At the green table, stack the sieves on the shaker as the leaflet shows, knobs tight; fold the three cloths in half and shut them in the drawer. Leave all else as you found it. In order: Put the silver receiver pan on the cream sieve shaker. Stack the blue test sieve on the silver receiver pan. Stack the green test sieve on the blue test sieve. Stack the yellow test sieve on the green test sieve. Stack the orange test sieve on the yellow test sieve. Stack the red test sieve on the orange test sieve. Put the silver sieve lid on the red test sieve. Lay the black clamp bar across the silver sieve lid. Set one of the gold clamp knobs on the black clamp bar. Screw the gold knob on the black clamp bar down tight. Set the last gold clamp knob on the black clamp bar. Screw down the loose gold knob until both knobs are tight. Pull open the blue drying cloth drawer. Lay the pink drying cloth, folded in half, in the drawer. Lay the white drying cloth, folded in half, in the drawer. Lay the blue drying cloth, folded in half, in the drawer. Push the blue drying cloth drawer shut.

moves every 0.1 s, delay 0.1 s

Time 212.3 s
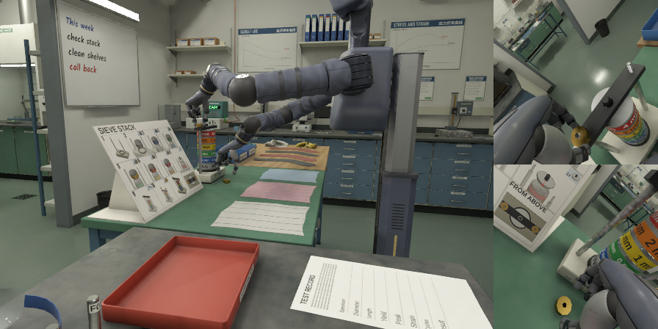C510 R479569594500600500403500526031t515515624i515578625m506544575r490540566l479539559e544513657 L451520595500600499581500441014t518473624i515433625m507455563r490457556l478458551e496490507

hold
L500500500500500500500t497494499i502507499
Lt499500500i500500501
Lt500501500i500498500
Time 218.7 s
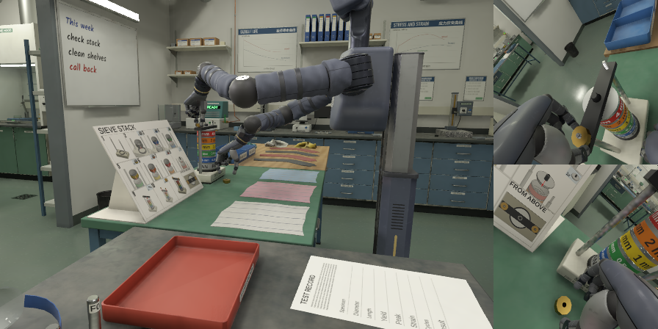C510 R479569594500600500403500526031t515515624i515578625m506544575r490540566l479539559e545513657 L450520595500600499555499417014t517474624i515434625m506456563r490457556l478458551e497491505

hold
L500500499t498494499i501507499
Lt501500500i501500500
Lt500501500i500499500
Lt500503500i500498500
Lt500504500i500497500
Lt500504500i500497500
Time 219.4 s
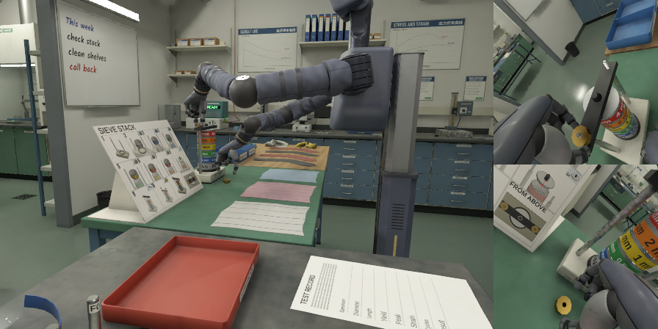C510 R479569594500600500403500526031t515515624i515578625m506544575r490540566l479539559e544513657 L450520595500600499555499417017t516476624i515431626m506456563r490457556l478458551e497491505

Lt500502500i500497500m500500501
Lt499501500m500501505r500501502l500501501
Lm500502507r500502506l501502505
Lm500501507r500502504l500502504
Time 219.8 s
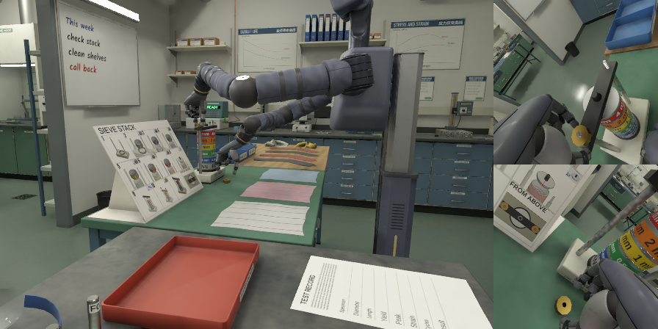C510 R479569594500600500403500526031t515515624i515578625m506544575r490540566l479539559e544513657 L450520595500600499555499417022t516479624i515428626m506456565r490457556l478459551e497491505

Lm500500506r500502506l501502504
Lm500500502r500501505l501501503
Lm500500502
Lm500499502l500500502
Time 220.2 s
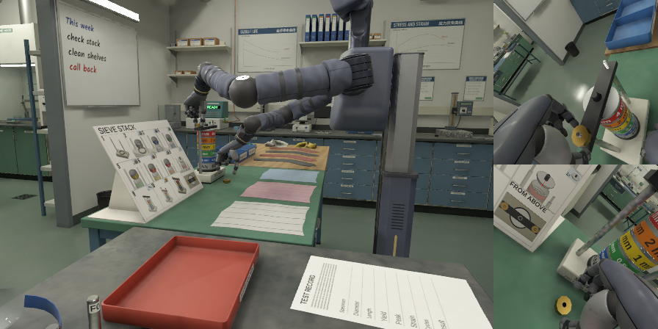C510 R479569594500600500403500526031t515515624i515578625m506544575r490540566l479539559e544513657 L450520595500600499555499417022t516479624i515427626m506457572r490460563l479461557e497491505

Lr500500502
Lr500500501l500500501
L501500501500499500500l500500501
L501500501500498500500
hold
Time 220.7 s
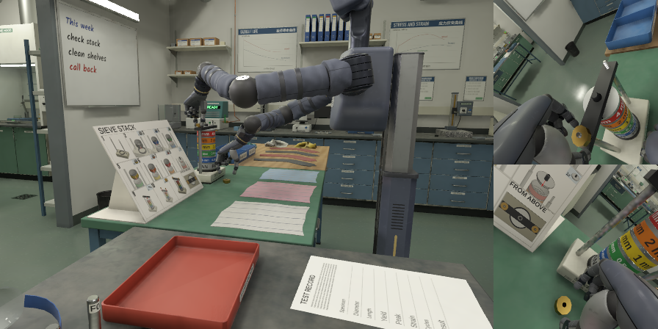C510 R479569594500600500403500526031t515515624i515578625m506544575r490540566l479539559e544513657 L450520595500600499556499417022t516479624i515427626m506456574r490460566l478461559e497491505

L501499500
hold
hold
L501500500
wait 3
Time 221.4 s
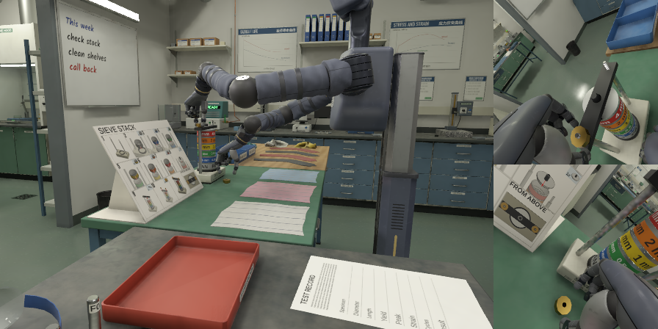C510 R479569594500600500403500526031t515515624i515578625m506544575r490540566l479539559e544513657 L450520595500600499557499418022t516479624i515427626m506456574r490460566l478461559e497491505

Lt499495500i500506500
hold
Lt500495500i500506500
Lt500496500i500502500
Lt500499500
Lt501491498i502513497m500500499r500500499l501499499
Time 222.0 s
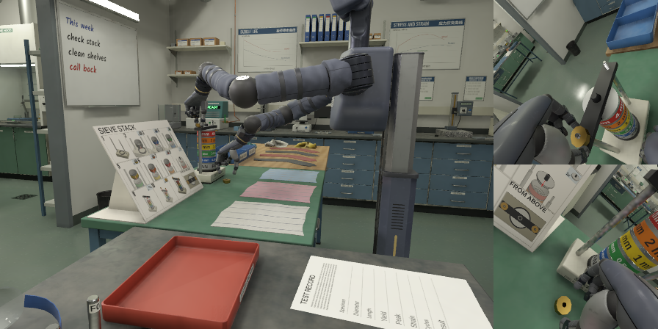C510 R479569594500600500403500526031t515515624i515578625m506544575r490540566l479539559e544513657 L450520595500600499557499418015t515474624i515432626m506456574r490460566l478461559e497491505

Lt502480494i503523493m500500497r500500497l501499498
Lt503473490i505530488l501499497
Lm500500497r500500497
Lt503473490i505529488m500500497r500500497l501500498
Lm500500497r500500497l500500498
Lm500500497r500500497l500500498
hold
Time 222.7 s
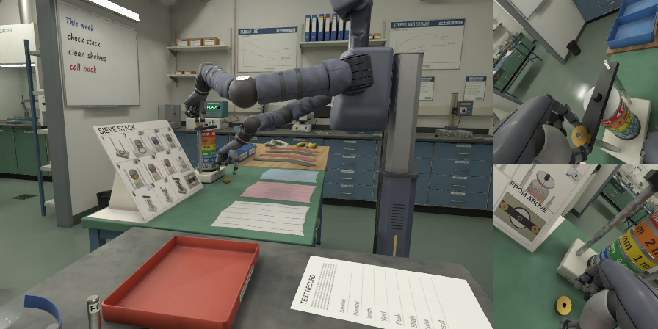C510 R478569594500600500403500526031t515515624i515578625m506544575r490540566l479539559e544513657 L450520595500600499557499418012t517473624i522434626m506456569r490460561l479460555e497491505

L503500501m500500497r500499497l500499498
L502500501
L502499501500500500500i496529488m500500497l500499498
Lm500499497r500499498
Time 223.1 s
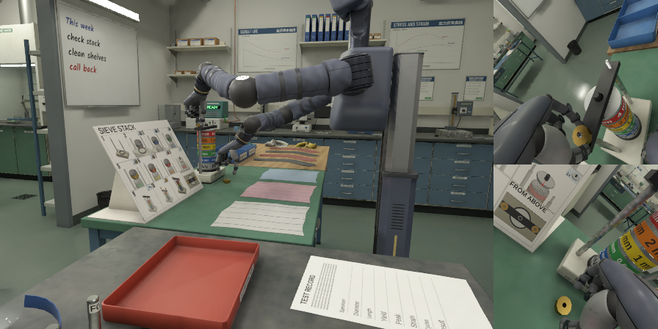C510 R478569594500600500403500526031t515515624i515578625m506544575r490540566l479539559e544513657 L450520595500600499558499418013t518473624i524434626m506456565r490459558l478459553e497491505

hold
L501499500
Lr499499499l500499499
L501499500500500500500
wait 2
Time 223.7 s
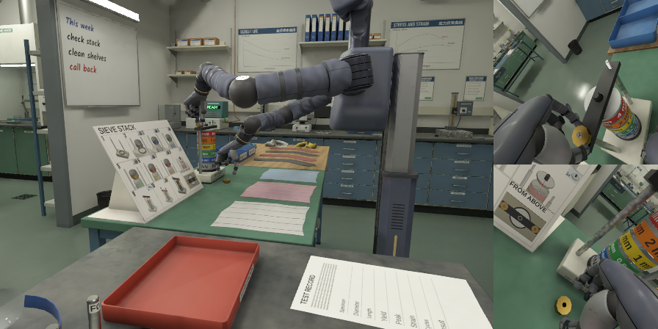C510 R479569594500600500403500526031t515515624i515578625m506544575r490540566l479539559e544513657 L450520595499600499558500419013t517473624i522434626m506455563r490458556l478458551e497491505

L501500501500503500500
L501500501500507500500
L501499500500510500500
L501499500500511500500
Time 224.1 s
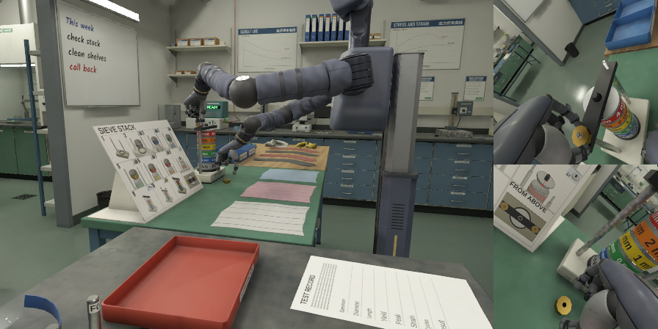C510 R479569594500600500403500526031t515515624i515578625m506544575r490540566l479539559e544513657 L450520595499600499553500415013t518473624i522434626m506455563r490458556l478458551e497491505

L501500501500511500500
L501500501500511500500
L501499500500511500500t497472490r500499500
L501500500500511499500
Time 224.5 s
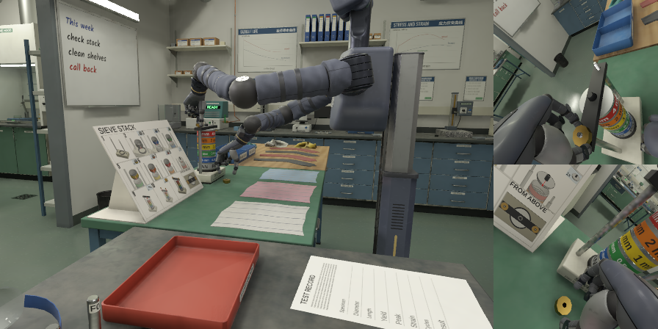C510 R478569594500600500403500526031t515515624i515578625m506544575r490540566l479539559e544513657 L449520595499600499539500408014t521473624i521434626m506455563r490458556l478458551e497492506

L501500501500511499500
L501500500500511500500
L501500500500511500500t493472490
L501500500500511500500
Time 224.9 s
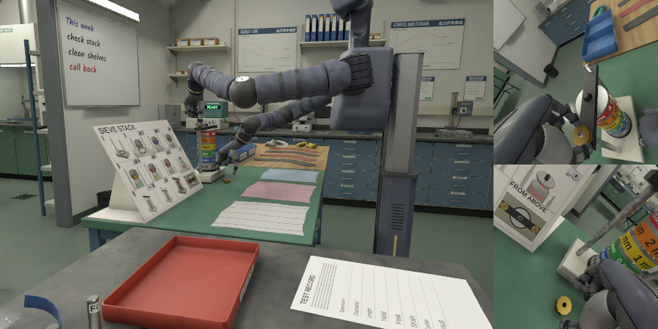C510 R478569594500600500403500526031t515515624i515578625m506544575r490540566l479539559e544513657 L449520595499600500525500403014t522473624i521434626m506455563r490457556l478458551e497492508

L501499500500511500500
L501499500500511500500
L501500500500511500500
L501500500500511500500t491472490
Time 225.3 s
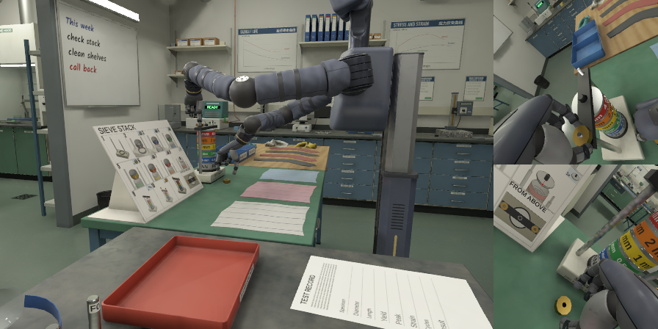C510 R478569594500600500403500526031t515515624i515578625m506544575r490540566l479539559e544513657 L449520595499600500510500400014t522473624i521434626m506455563r490457556l478458551e497491511

L501499500500511500500
L501500500499512500500
L498500500500509501500t490472490i498527489
hold
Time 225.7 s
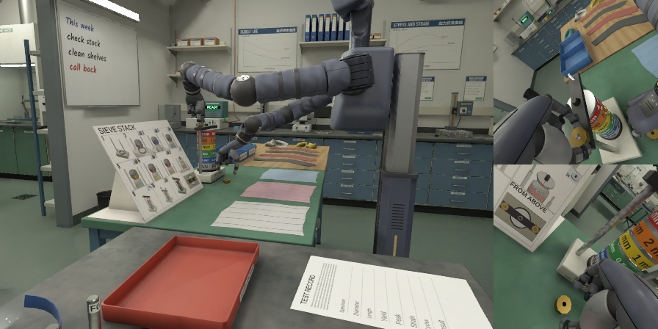C510 R479569594500600500403500526031t515515624i515578625m506544575r490540566l479539559e544513657 L451520596499600499494499400013t520473624i522435626m506455563r490457556l478458551e497490515

L495500499500501500500
Li503528488
hold
L498501500500500500500t496485496i502515495
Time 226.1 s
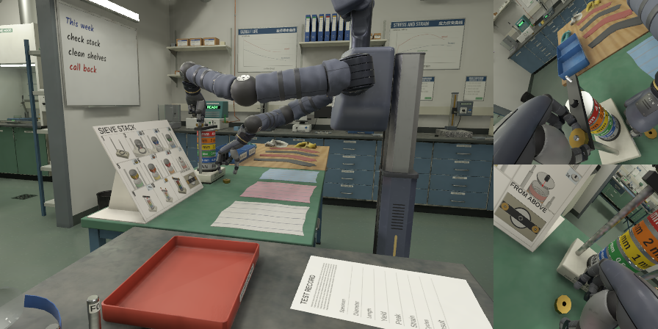C510 R479569594500600500403500526031t515515624i515578625m506544575r490540566l479539559e545513657 L451520596500600500492500400013t518474624i517435626m506455563r490457556l478458551e497490516

Lt499500500i499500500
Lt500501500i499498500
Lt500502500i499497500
L498501500t499503500i500497500
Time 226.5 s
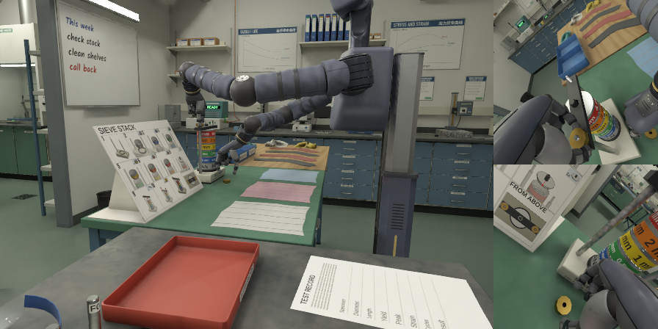C510 R479569594500600500403500526031t515515624i515578625m506544575r490540566l479539559e544513657 L451520596500600500491500400016t519476625i517433626m506455563r490457556l478458551e497490515

Lt498506500i499494500m500501503r500501502l500501501
Lt497505500i499493500m500501506r500503504l501503503
Lt497502500i498493500r500501505l500501504
Lm500500506r500501503l501501503
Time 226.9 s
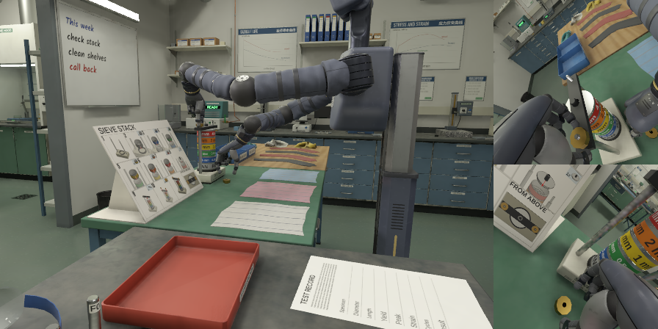C510 R479569594500600500403500526031t515515624i515578625m506544575r490540566l479539559e544513657 L451520596500600500491500400024t517481625i516428625m506456567r490459559l478460553e497490515

Lt499499500m500500506r500499504l501501505
hold
Lt500499500r500499503l500500504
Lr500500502l500500502
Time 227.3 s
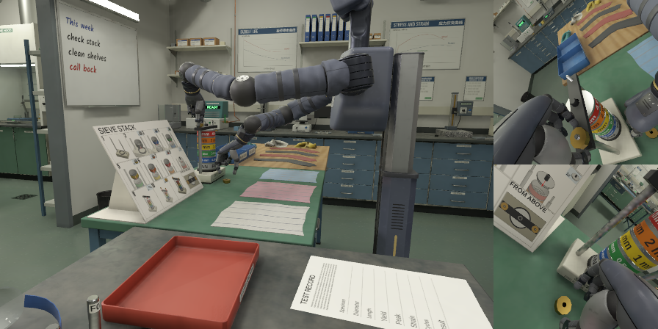C510 R479569594500600500403500526031t515515624i515578625m506544575r490540566l479539559e544513657 L451520596500600500492500400024t515480625i515425625m506457573r490458563l479461558e497490515

hold
Li500500499r500501501
hold
L500500500i500501500r500501501
L500499500
hold
Li500501500
Li500501500
L501500500500498500500
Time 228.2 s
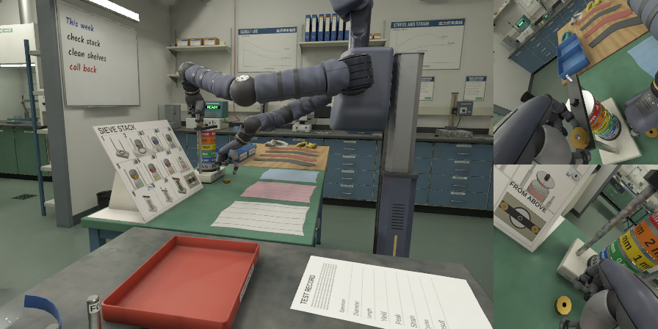C510 R479569594500600500403500526031t515515624i515578625m506544575r490540566l479539559e544513657 L451520596500600500492500400023t515480625i515426625m506456574r490460566l479461559e497490515

L501500499500490500500
L501500497500482500500
L501500496500478500500
L502500497500476500500
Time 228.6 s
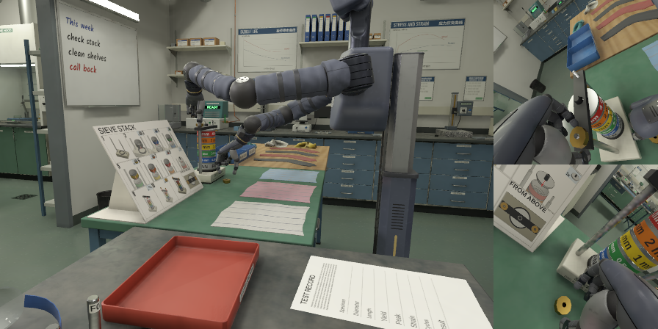C510 R479569594500600500403500526031t515515624i515578625m506544575r490540566l479539559e544513657 L451520595500600499511500401023t515480625i515426625m506456574r490460566l479461559e497492511

L502500498500474500500i500501500
L502500498500472500500
L502500498500471500500
L502500498500470500500
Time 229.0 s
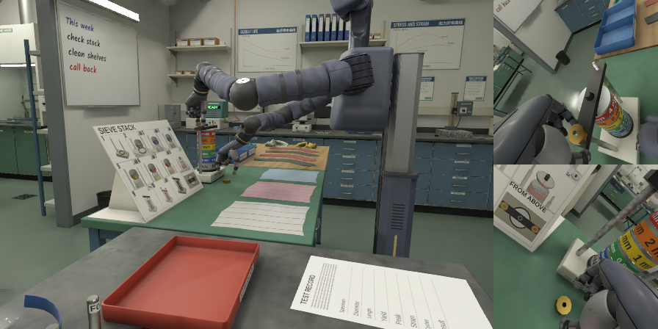C510 R479569594500600500403500526031t515515624i515578625m506544575r490540566l479539559e544513657 L452520594500600499549500413024t515480625i515425625m506456574r490460566l479461559e497493505

L501500498500470500500
L500500498500470500500i500504500
L500500498500470499500i500505500
L500499498500470499500i500505500
